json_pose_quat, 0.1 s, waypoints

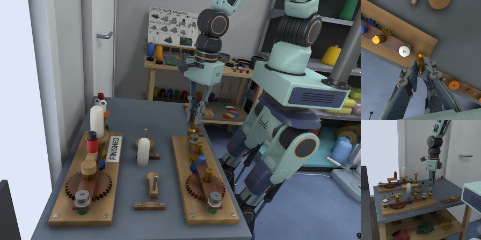R 380 153 111, 0 0 -100, 68 -73 0, 16. Base. Camera 572 824 447, -19 -87 -46, -98 14 15
{"arm": {"position": [0.380, 0.153, 0.111], "rotation": [0.000, -0.931, -0.364, 0.000], "gripper": 0.016}, "base": [0.000, 0.000, 0.000]}

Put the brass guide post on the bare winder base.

{"arm": {"position": [0.380, 0.152, 0.106], "rotation": [0.001, -0.932, -0.362, 0.000], "gripper": 0.008}}
